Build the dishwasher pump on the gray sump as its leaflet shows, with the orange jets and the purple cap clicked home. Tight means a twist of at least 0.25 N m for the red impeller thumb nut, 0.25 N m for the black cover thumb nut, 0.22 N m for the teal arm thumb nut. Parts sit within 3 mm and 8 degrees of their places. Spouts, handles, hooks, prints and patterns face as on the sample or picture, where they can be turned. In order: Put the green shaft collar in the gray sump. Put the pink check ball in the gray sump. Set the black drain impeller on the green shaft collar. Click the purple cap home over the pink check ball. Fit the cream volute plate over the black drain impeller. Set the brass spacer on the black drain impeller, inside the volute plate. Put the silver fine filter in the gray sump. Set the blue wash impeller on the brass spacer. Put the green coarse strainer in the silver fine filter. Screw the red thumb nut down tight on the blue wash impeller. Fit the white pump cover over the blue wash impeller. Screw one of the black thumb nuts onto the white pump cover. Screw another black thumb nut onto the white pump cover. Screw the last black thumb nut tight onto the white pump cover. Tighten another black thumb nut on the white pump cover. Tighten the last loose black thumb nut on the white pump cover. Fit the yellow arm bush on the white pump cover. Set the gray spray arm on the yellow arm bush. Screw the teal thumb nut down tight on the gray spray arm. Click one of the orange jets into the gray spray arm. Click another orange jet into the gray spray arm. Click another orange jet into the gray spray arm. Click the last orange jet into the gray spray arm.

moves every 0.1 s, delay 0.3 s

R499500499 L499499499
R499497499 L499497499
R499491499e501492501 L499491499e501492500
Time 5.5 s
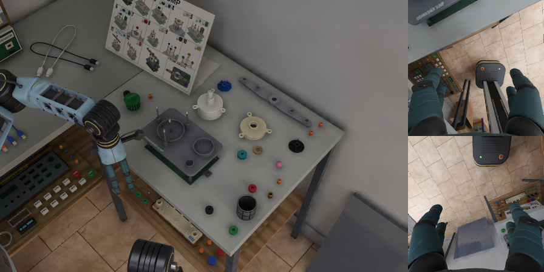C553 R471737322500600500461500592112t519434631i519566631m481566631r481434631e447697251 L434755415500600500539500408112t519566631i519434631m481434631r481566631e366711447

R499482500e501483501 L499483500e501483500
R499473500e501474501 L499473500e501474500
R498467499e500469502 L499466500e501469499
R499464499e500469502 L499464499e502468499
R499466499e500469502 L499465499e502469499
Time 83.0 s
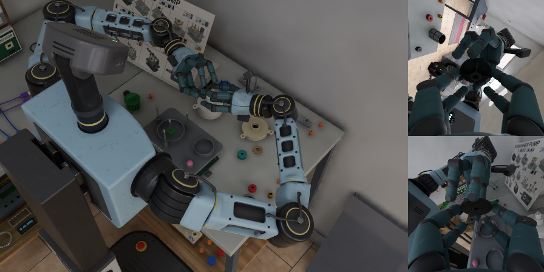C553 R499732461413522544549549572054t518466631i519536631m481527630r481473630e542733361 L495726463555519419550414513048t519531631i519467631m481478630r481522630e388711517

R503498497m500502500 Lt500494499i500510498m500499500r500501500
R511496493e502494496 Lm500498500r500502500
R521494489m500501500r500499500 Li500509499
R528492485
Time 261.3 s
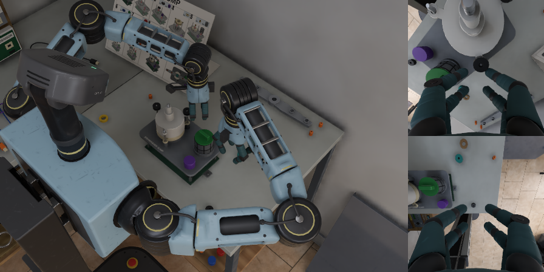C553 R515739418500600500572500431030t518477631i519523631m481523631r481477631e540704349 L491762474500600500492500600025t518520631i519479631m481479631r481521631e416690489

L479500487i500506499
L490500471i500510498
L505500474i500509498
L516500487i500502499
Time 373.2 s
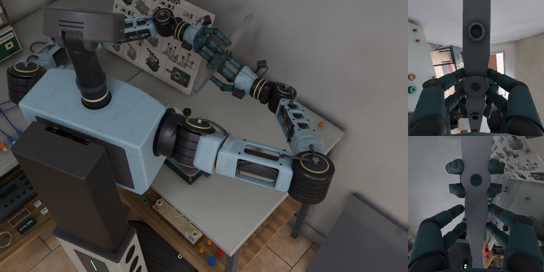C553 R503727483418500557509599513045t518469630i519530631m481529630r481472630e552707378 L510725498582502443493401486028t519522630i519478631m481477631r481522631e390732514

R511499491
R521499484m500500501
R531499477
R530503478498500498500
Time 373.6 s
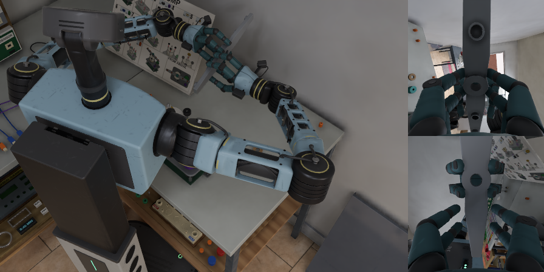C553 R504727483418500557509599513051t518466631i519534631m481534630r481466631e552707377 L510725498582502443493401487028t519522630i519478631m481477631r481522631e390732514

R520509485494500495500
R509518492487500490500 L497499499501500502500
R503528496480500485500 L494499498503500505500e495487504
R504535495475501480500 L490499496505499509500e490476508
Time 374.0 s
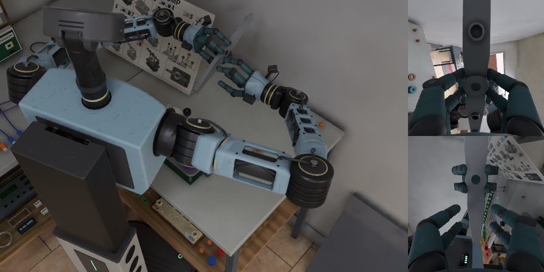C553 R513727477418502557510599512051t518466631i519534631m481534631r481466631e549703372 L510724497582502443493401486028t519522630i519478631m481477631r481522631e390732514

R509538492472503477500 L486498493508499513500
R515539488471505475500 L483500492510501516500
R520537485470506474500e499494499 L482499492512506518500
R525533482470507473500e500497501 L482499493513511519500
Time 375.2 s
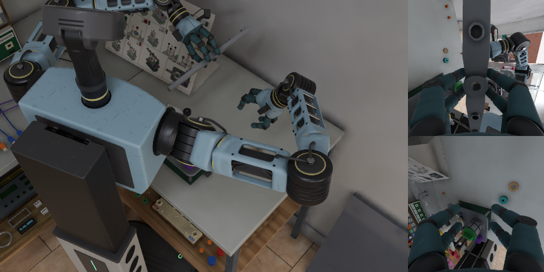C553 R535757462462589526561546435051t518466631i519534631m481534631r481466631e548696372 L498726493555552435524415453028t519522630i519478631m481477631r481522631e393704517

R530491478486507481500 L484500492519519511500
R519493485490505487500 L483500491519519509500
L483500491520519508500
R503498495 L483500491520519507500
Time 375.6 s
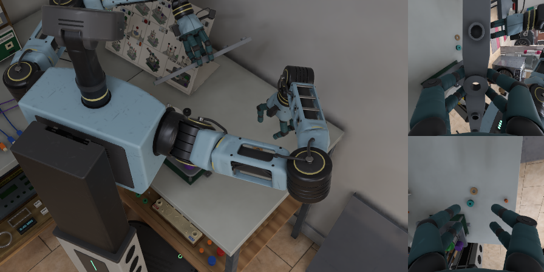C553 R549756452491599507561511421051t518466631i519534631m481534631r481466631e548694372 L493727490533571438523430433028t519522630i519478631m481477631r481522631e400697515

L483500491520519506500
L484500491521519505500e510477489
R498499499 L483500491521518504500
L483501490521518503500
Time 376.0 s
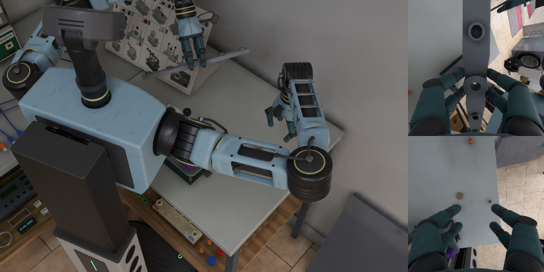C553 R553755449499600500558500419051t518466631i519534631m481534631r481466631e549694372 L488728488514585450513448415028t519522630i519478631m481477631r481522631e404690512

L483501490521518502500
L484503491521519501500t500484495i500527488m500527488
L484503491521519499500
L485505491520520498500
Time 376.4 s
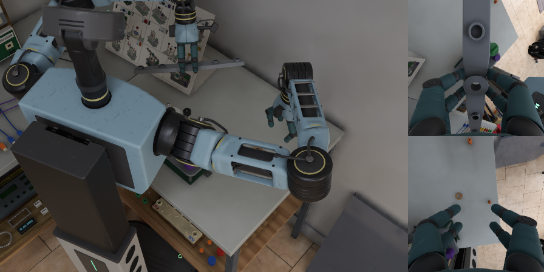C553 R553755449500600500558500419051t518466631i519534631m481534631r481466631e549695373 L483728486502595469496469405028t519522630i519478631m481477631r481522631e405683509

L485506490517521497500
L485509490512523498500
L485511490506525498500
L486514491502527499500
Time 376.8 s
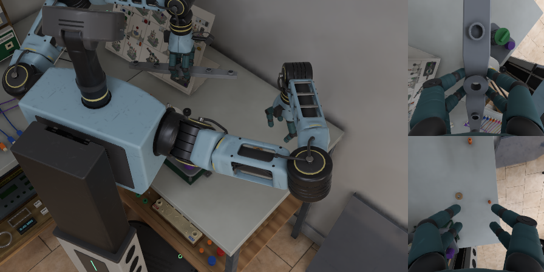C553 R553755449500600500558500419051t518466631i519534631m481534631r481466631e549695373 L478730484499600492476492403028t519522630i519478631m481477631r481522631e404678507

L487516491500527500500e495508506
L489518492500525500500e497508505
L490518491500522500500
L491517491500516500500
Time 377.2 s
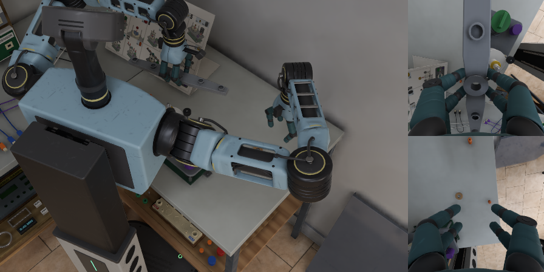C553 R553755449500600500558500419051t518466631i519534631m481534631r481466631e549695373 L475733481500600500453500411028t519522630i519478631m481477631r481522631e403679508

L491516491
L492513494
L495508496
hold
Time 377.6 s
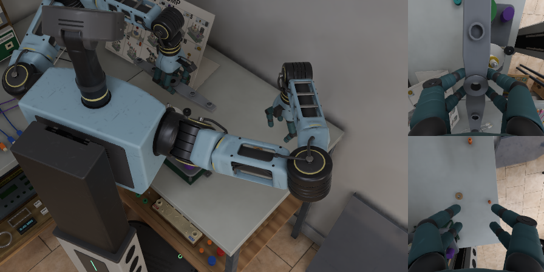C553 R553755449500600500558500419051t518466631i519534631m481534631r481466631e549695373 L471740479500600500432500427028t519522630i519478631m481477631r481522631e401682510

hold
hold
hold
L498499497
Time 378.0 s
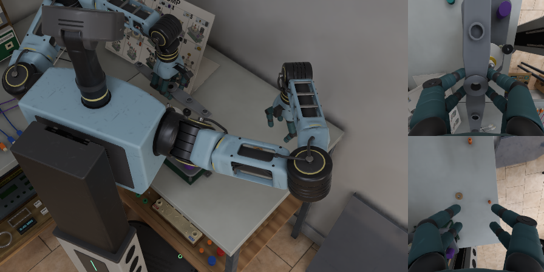C553 R553755449500600500558500419051t518466631i519534631m481534631r481466631e549695373 L470743477500600500430500428028t519522630i519478631m481477631r481522631e401683511

L497500495
L497501493
L497501493
L497501493
L497501492
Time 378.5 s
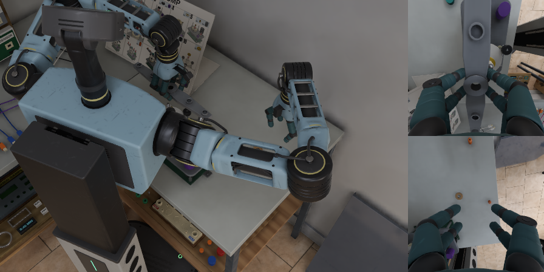C553 R553755449500600500558500419051t518466631i519534631m481534631r481466631e549695373 L470743476500600500430500428028t519522630i519478631m481477631r481522631e401683511

L497501492
L497501492
L497501492
L497501492
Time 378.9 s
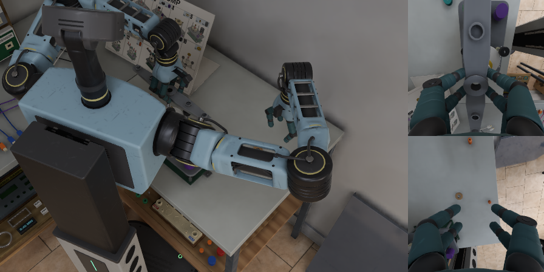C553 R553755449500600500558500419051t518466631i519534631m481534631r481466631e549695373 L469744474500600500430500428028t519522630i519478631m481477631r481522631e402683510

L497501492
L497501492501500500500
L497501492
L497501492
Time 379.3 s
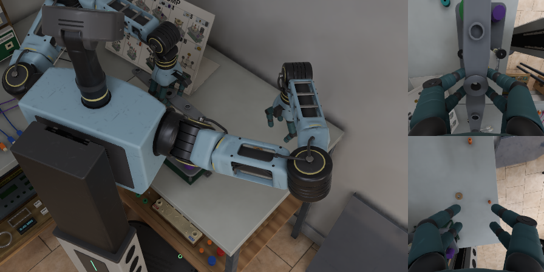C553 R553755449500600500558500419051t518466631i519534631m481534631r481466631e549695373 L469745472500600500430500428028t519522630i519478631m481477631r481522631e403683510

L497501493
L497501493
L497502494
L498504495
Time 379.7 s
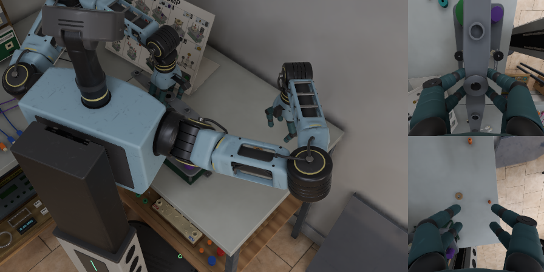C553 R553755449500600500558500419051t518466631i519534631m481534631r481466631e549695373 L468745470500600501430500428028t519522630i519478631m481477631r481522631e404683510

L498505497
L498506498
L498506499
L498507499
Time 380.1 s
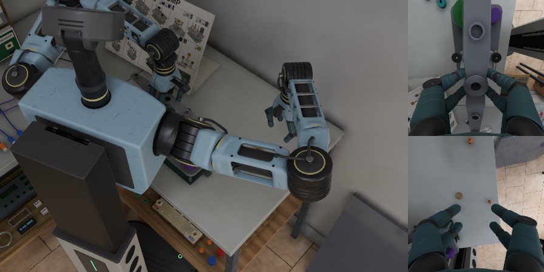C553 R553755449500600500558500419051t518466631i519534631m481534631r481466631e549695373 L468746468500600501430500428028t519522630i519478631m481477631r481522631e404683509

L499507500
L499507500
L499506500
L498506499
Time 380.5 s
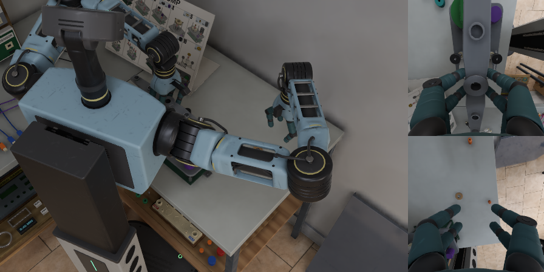C553 R553755449500600500558500419051t518466631i519534631m481534631r481466631e549695373 L468749468500600501430500428028t519522630i519478631m481477631r481522631e405684510

L499507499
L499506499
L499506499
L499506499t500488496i500521492m500521491r500480492
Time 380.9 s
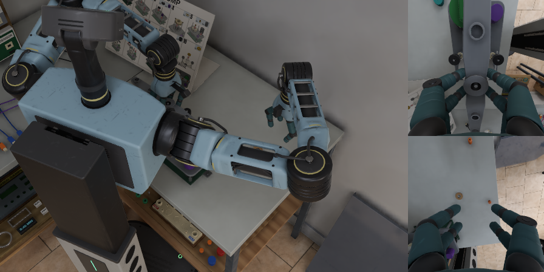C553 R553755449500600500558500419051t518466631i519534631m481534631r481466631e549695373 L468751468500600501430500428028t519522630i519478631m481478631r481522631e405685510

Lt500496499i500507498m500508498r500493498
Lt500501500i500499500m500499500r500501500
Lt500503500i500497500m500497500r500503500
Lt500503500i500497500m500497500r500503500
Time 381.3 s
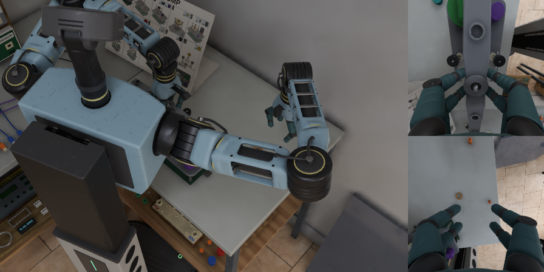C553 R553755449500600500558500419051t518466631i519534631m481534631r481466631e549695373 L468754468500600501430500428029t519523630i519477631m481477631r481523631e406686510

hold
Lm500498500
L498500500t500501500i500499500r500501500
Li500499500r500501500
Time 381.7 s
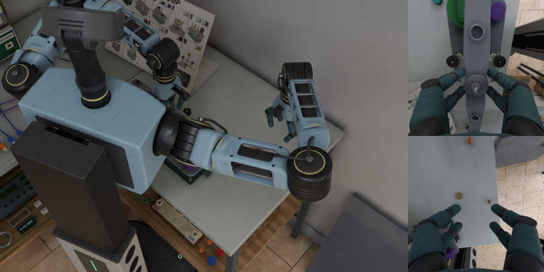C553 R553755449500600500558500419051t518466631i519534631m481534631r481466631e549695373 L468754468500600501430500428036t519526631i519474631m481474631r481526631e406686510

Li500499500r500501500
Li500499500
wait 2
R492500501500504499500 L498489499
R484504503500510499500t500505500i500495500m500495500r500505500 L497479500500498500500
R474517506500517500500 L491466506500493500500e486483499
R465532508500522500500t500505500i500495500r500505500 L483460513500485500500
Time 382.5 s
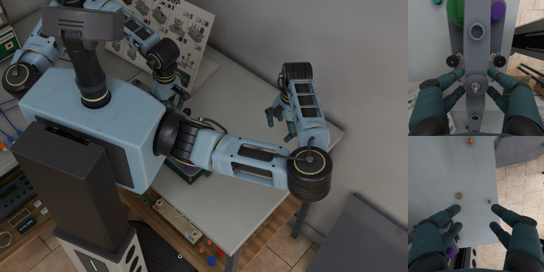C553 R553755449500600500558500419051t518466631i519534631m481534631r481466631e549695373 L468754468500600501430500428038t519527631i519473631m481473631r481527631e406686510

R459544510500526500500t500506499i500490498m500490498r500510498 L470467523500474500500
R455551511500528500500t500501500i500499500m500498500r500501500 L459478532500464500500
R454553512501529500500 L451490539500456500500
R454554512501529500500i500503501r500497501 L447496542500453500500
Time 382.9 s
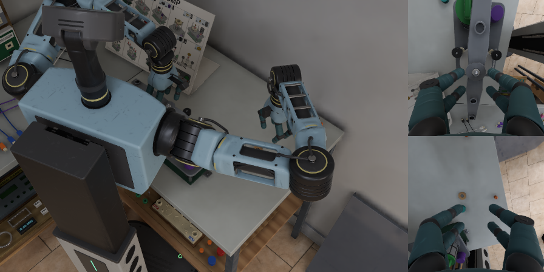C553 R544763451500600500539499408039t518472631i519528631m481528631r481472631e551699376 L464742471500600501440500420038t519527631i519473631m481473631r481527631e399680510

R456551511501528500500m500502500 L446498543500451500500e431500500
R459547509500526500500 L446498542500451500500e431502495
R467537507500521500500 L446498542500451501500e433504490
R476527505500516500500 L446498541500452501500
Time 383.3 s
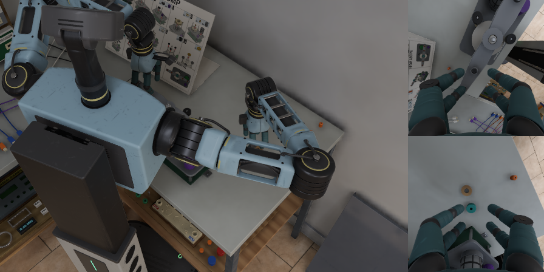C553 R532778455500600500513500401040t518472631i519528631m481527631r481472631e553709382 L451740483500600500478500402038t519527631i519473631m481473631r481527631e384680513

R485516503 L448499539500454501500
L453499536500458501500
L462499529500466501500
R499500499 L472500521500475501500
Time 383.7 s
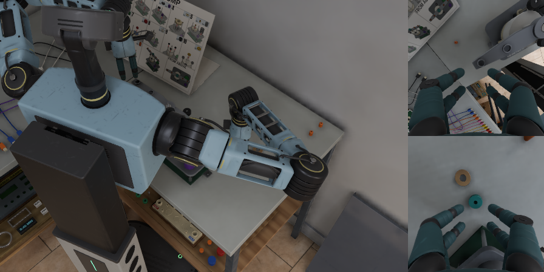C553 R522791458500600500489500401040t518472631i519528631m481528631r481472631e553725389 L433739498501600500536500407038t519527631i519473631m481473631r481527631e357682510

L483500512501485501500
hold
hold
hold
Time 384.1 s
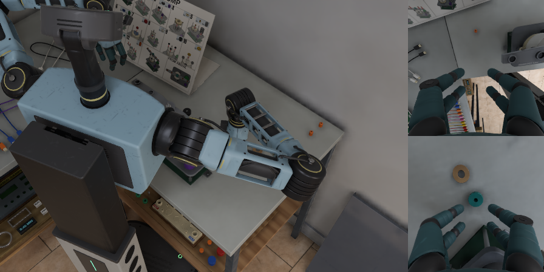C553 R521791458500600500488500401040t518472631i519528631m481528631r481472631e553725389 L423739506500600499564499423038t519527631i519473631m481473631r481527631e346686506

L499500499500500500500
hold
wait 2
R500500499 L500500499
R501500500
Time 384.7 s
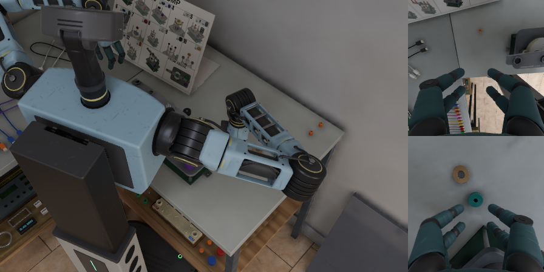C553 R521791458500600500488500401040t518472631i519528631m481528631r481472631e553725389 L422739507500600500566500425038t519527631i519473631m481473631r481527631e345686506

hold
hold
R499499499
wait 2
R500507499
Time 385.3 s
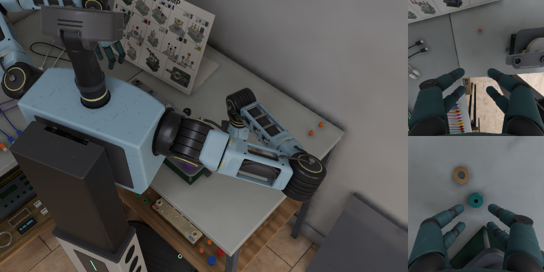C553 R521791458500600500488500401040t518472631i519528631m481528631r481472631e553725389 L422739507500600500566500425038t519527631i519473631m481473631r481527631e346686506

R501514499
R501519499
R501519498
R500517499
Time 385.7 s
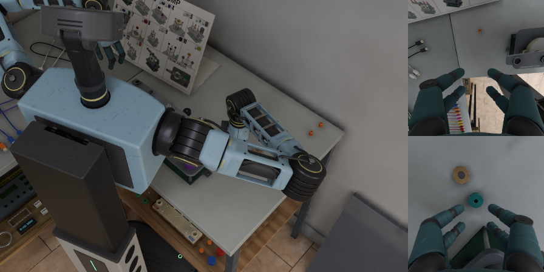C553 R521793458500600500488500401040t518472631i519528631m481528631r481472631e553726389 L422739507500600500566500425038t519527631i519473631m481473631r481527631e346686506

R499515499
R499510499
hold
hold
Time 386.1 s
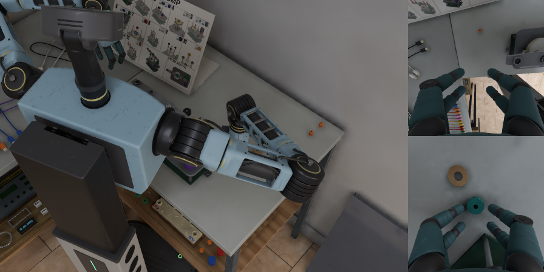C553 R522799458500600500488500401040t518472631i519528631m481528631r481472631e552728390 L422739507500600500566500425038t519527631i519473631m481473631r481527631e346686506

Rt500506500i500494500m500494500r500506500
Rt500502500i500498500m500498500r500502500
Rt500504499i500493498m500492498r500508498
Rt500508498i500488497m500487497r500513497
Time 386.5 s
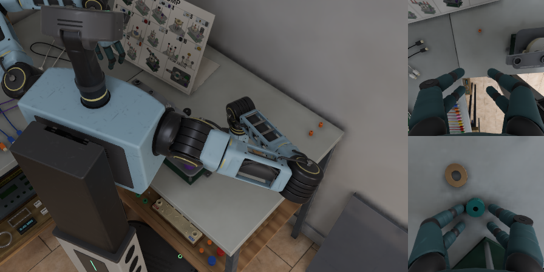C553 R522800458500600500488500401038t518473631i519527631m481527631r481472631e552729390 L422739507500600500566500425038t519527631i519473631m481473631r481527631e346686506

Rt500509498i500486496m500486496r500514496
Rt500508498r500511497
Rt500508498i500488497m500494498r500507498
hold
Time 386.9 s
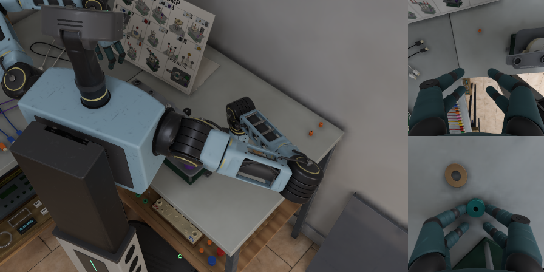C553 R522800458500600500488500401026t518478630i519521630m481515629r481484629e552729389 L422739507500600500566500425038t519527631i519473631m481473631r481527631e346686506

Rm500498500
hold
hold
R500489500 L498495500500495500500
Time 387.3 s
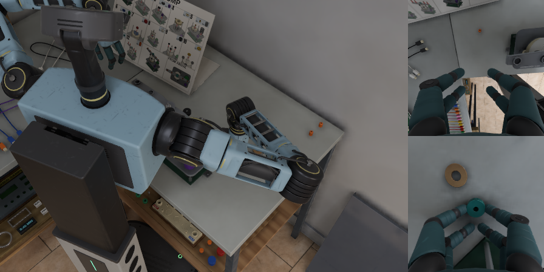C553 R522800458500600500488500401026t518479630i519521630m481510627r481490627e552729390 L422739507500600500566500425038t519527631i519473631m481473631r481527631e346686506

R499477500 L496492501500490500500
R499458500 L493493502500483500500
R497445499 L491497503500477500500
R492434500 L490502503500474500500e492500495
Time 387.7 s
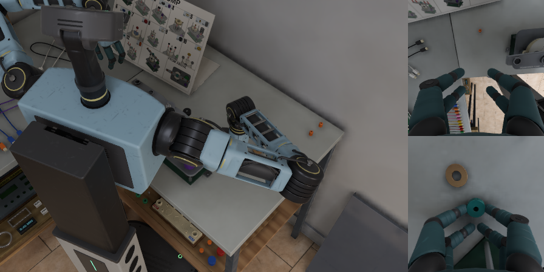C553 R522798458500600500488500401026t518479630i519521630m481509627r481491627e552728389 L422738507500600500569500427038t519527631i519473631m481473631r481527631e345686505

R486430501 L490504503500475500500
R479429504 L491505502500479500500
R473431507 L493504502500484500500
R465435511500501500500e501511552
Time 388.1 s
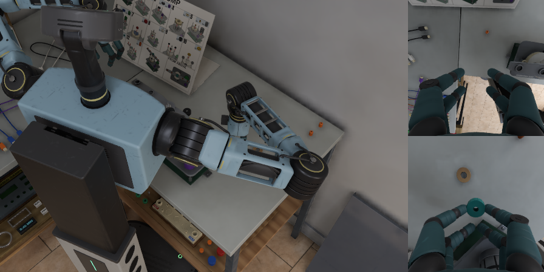C553 R521782458500600500488500401026t518479630i519521630m481509627r481491627e553723389 L420738508500600500583500444038t519527631i519473631m481473631r481527631e344686504

R457440513e499503566
R450445514e497490574
R445449512e493478577
R439458508e488468575
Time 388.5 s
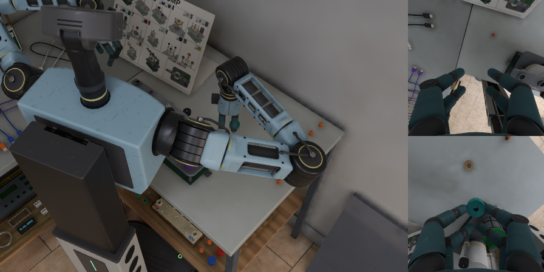C553 R510758461500600501487501401026t518479630i519521630m481509627r481491627e554725403 L418739509500600500591500459038t519527631i519473631m481473631r481527631e341687503

R433467505e481461573
R428478504e475455569
R426485505499501500500e467450565 Le499499500
R429492506e462448557
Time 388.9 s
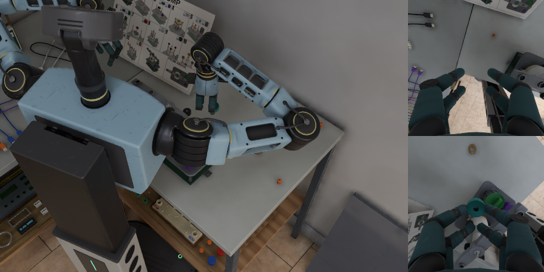C553 R492744465500600501487501401026t518479630i519521630m481509627r481491627e552717426 L418739509500600500591500459038t519527631i519473631m481473631r481527631e341687503

R435497507e459461550
R447501507e464474538
R461503505e471489528
R477503503
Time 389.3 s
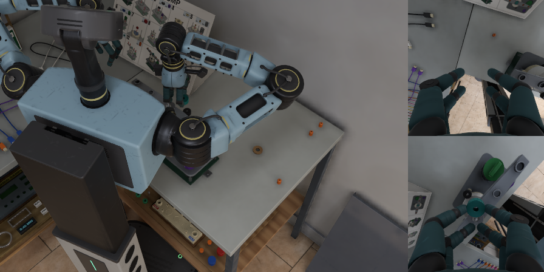C553 R470740468501600500486500401026t518479630i519521630m481509627r481491627e541701446 L417739509500600500591500459038t519527631i519473631m481473631r481527631e341687503

hold
hold
hold
hold
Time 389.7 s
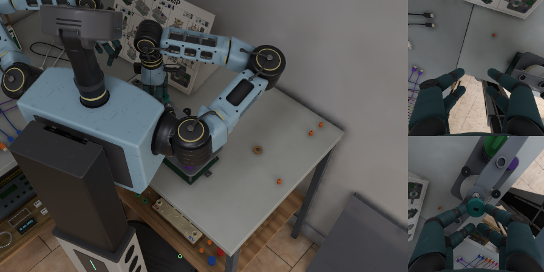C553 R460741470501600500486500401026t518479630i519521630m481509627r481491627e533698454 L417739509500600500591500459038t519527631i519473631m481473631r481527631e341687503

hold
hold
hold
L501499498
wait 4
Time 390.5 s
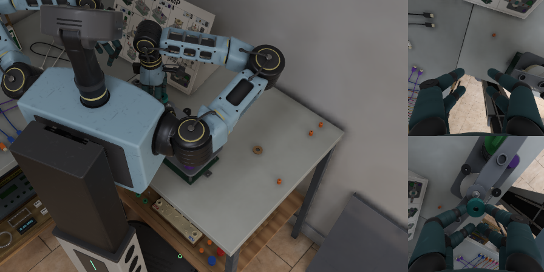C553 R460741470500600500486500401026t518479630i519521630m481509627r481491627e533699454 L418739509500600500591500459038t519527631i519473631m481473631r481527631e341686503

R501501498
R503502498
R505504498t500507499i500487496
R506504498
R506505498
R506505498
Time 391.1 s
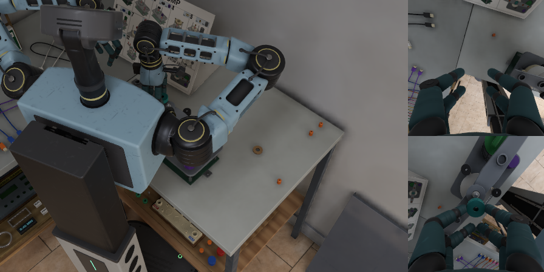C553 R460742469500600500486500401026t518479630i519521630m481509627r481491627e533699454 L418739509500600500591500459038t519527631i519473631m481473631r481527631e341686503

R505505498
R505505498
R505505498
R504506498
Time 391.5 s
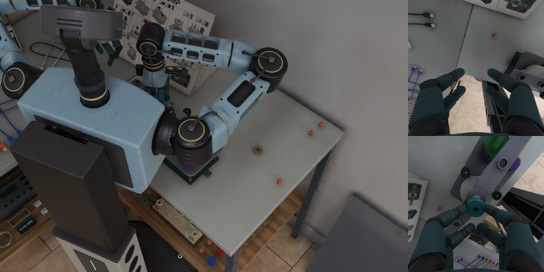C553 R462743469500600500486500401026t518478631i519520630m481509627r481491627e535700452 L418739509500600500591500459038t519527631i519473631m481473631r481527631e341686503

R502506498
R501507498
R500506499
hold
